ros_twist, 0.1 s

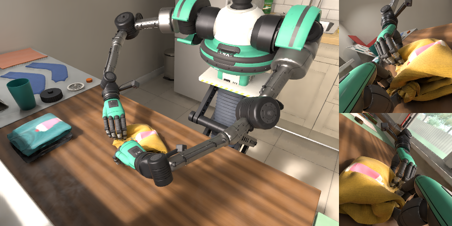R 503 -187 30, 21 31 -93, 51 78 37, 3, tips 16 43 122, 20 62 126, 4 59 125, -13 54 121, -27 56 109. L 558 -87 12, -9 -45 -89, 15 88 -46, 0, tips 17 -45 121, 21 -61 125, 4 -59 124, -13 -56 122, -27 -58 110. Base. Camera 874 333 563, -64 -51 -58, -63 78 0

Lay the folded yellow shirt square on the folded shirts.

right_twist: {linear: {x: 0.000, y: 0.000, z: 0.000}, angular: {x: 0.00, y: 0.00, z: 0.00}}
right_gripper: {position: 0.000}
right_thumb: {thumb_x: 0.000, thumb_y: 0.000, thumb_z: 0.000}
right_index: {index_x: 0.000, index_y: 0.000, index_z: 0.000}
right_middle: {middle_x: 0.000, middle_y: 0.000, middle_z: 0.000}
right_ring: {ring_x: 0.000, ring_y: 0.000, ring_z: 0.000}
right_little: {little_x: 0.000, little_y: 0.000, little_z: 0.000}
left_twist: {linear: {x: 0.000, y: 0.000, z: 0.000}, angular: {x: 0.00, y: 0.00, z: 0.00}}
left_gripper: {position: 0.000}
left_thumb: {thumb_x: 0.000, thumb_y: 0.000, thumb_z: 0.000}
left_index: {index_x: 0.000, index_y: 0.000, index_z: 0.000}
left_middle: {middle_x: 0.000, middle_y: 0.000, middle_z: 0.000}
left_ring: {ring_x: 0.000, ring_y: 0.010, ring_z: 0.000}
left_little: {little_x: -0.001, little_y: 0.012, little_z: 0.000}
cmd_vel: {linear: {x: 0.000, y: 0.000}, angular: {z: 0.00}}
